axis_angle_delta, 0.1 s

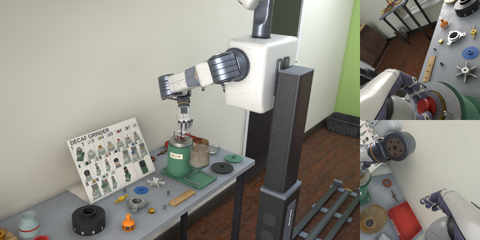R 450 -300 395, 0 0 -100, 87 50 0, 96, tips 15 -12 123, 21 106 124, 4 106 125, -13 107 122, -28 104 102. L 450 -27 218, -1 -2 -100, 67 -74 0, 20, tips 17 -30 124, 24 -65 125, 7 -65 125, -10 -43 56, -22 -42 51. Base. Camera -642 1353 961, 58 -73 -36, -77 -63 3

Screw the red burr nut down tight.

right position: 0.0 0.0 0.1; thumb: 0.0 0.0 0.0; index: 0.0 0.0 0.0; ring: 0.0 0.0 0.0
left position: -0.1 -0.1 0.1; rotation: 0.40 -0.14 -0.91 0.9; gripper: 2.7; thumb: 0.0 0.5 0.0; index: 0.0 -0.4 0.0; middle: 0.0 -0.4 0.0; ring: 0.0 0.0 0.0; little: 0.1 0.0 0.0
